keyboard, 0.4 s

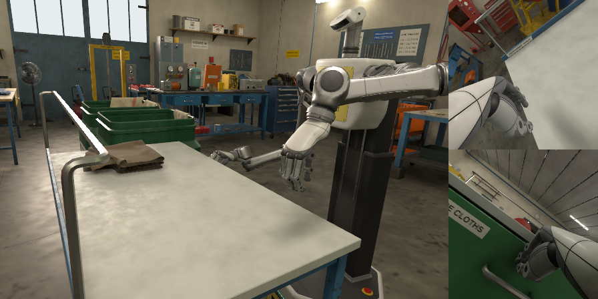R -46 511 1466, -62 67 -41, -56 -74 -37, 0, tips 17 42 133, 25 52 135, 6 51 133, -11 55 131. L 195 252 673, 21 97 14, 79 -25 55, 30, tips 15 -28 135, 24 -73 135, 7 -73 135, -11 -74 131. Base. Camera 1236, 1 26 96, 100 -4 0

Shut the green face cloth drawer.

R> a6 s3 L> x1
